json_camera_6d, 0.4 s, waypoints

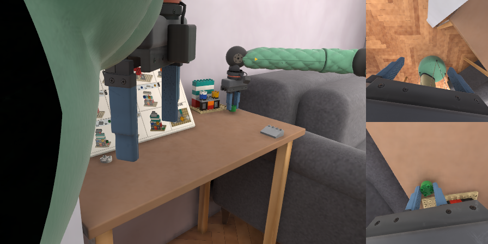R 212 -67 1237, -3 94 34, -82 17 -55, 30. L -36 6 331, -2 94 34, 30 -31 90, 110. Base. Camera 1113, 3 -94 -34
{"right": {"position": [0.212, -0.067, 1.237], "rotation": [0.574, 0.290, -0.766, -0.818, 0.174, -0.548], "gripper": 0.030}, "left": {"position": [-0.036, 0.006, 0.331], "rotation": [-0.954, -0.121, 0.274, 0.299, -0.315, 0.901], "gripper": 0.110}, "base": [0.000, 0.000, 0.000]}

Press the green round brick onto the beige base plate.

{"right": {"position": [0.204, -0.093, 1.248], "rotation": [0.851, 0.194, -0.488, -0.524, 0.268, -0.808], "gripper": 0.000}, "left": {"position": [-0.036, 0.006, 0.331], "rotation": [-0.954, -0.121, 0.274, 0.299, -0.316, 0.901], "gripper": 0.110}, "base": [0.000, 0.000, 0.000]}
